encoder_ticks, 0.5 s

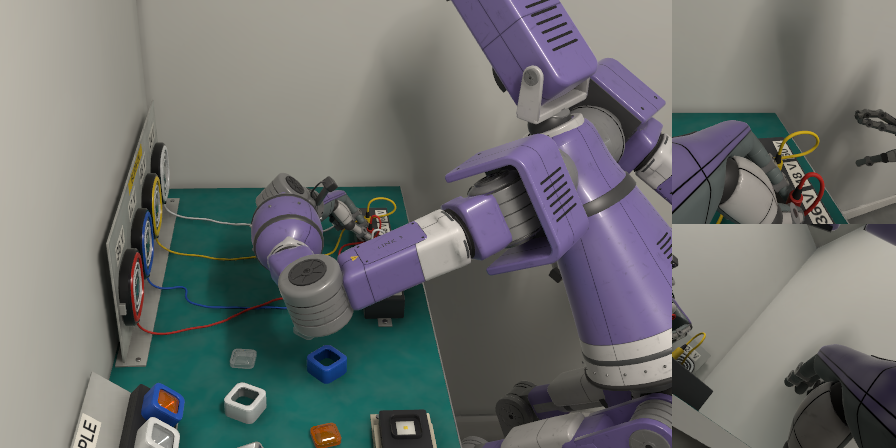R joints -29 13 -3 133 7 37 -3, 297 -161 23, 93 16 -34, 34 6 94, 96, tips 15 -12 123, 21 106 124, 4 106 125, -13 107 122. L joints 90 58 -64 107 122 -61 -7, 411 89 65, -57 -41 -71, -58 82 -1, 2, tips 18 -34 125, 17 -56 126, 7 -45 63, -10 -43 55. Torso joints 318. Base. Camera -412 1272 954, 52 -68 -52, -79 -61 2
1720,2201,2018,3565,2132,2466,2012,96,15,-12,123,21,106,124,4,106,125,-13,107,122,3075,2711,1318,3271,3431,1354,1970,2,18,-34,125,17,-56,126,7,-45,63,-10,-43,55,318,0,0,2048

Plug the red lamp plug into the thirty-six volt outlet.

1720,2201,2018,3566,2132,2465,2012,96,15,-12,123,21,106,124,4,106,125,-13,107,122,3037,2771,1317,3342,3387,1468,2043,0,19,-65,112,22,-26,111,7,-45,62,-10,-43,55,318,0,0,2048
